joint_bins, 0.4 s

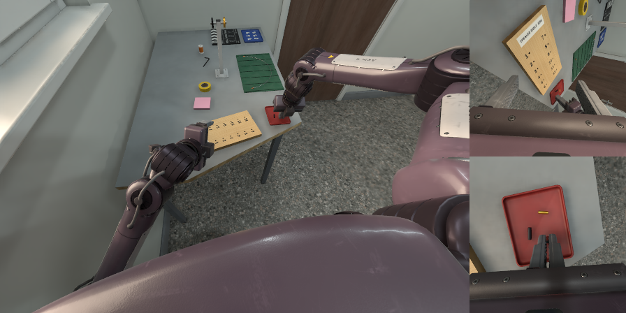R joints 99 54 -118 82 -57 -5 -45, 599 -380 25, 31 -9 -95, -28 -96 0, 4. L joints 8 14 -38 129 -13 -73 -60, 470 -39 141, 70 -41 -59, 51 -29 81, 88. Torso joints 629. Camera 122 -22 566, 52 -15 -84, -29 -96 0

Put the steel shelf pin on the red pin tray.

128 128 128 128 128 128 128 36 128 128 128 128 128 128 128 203 128
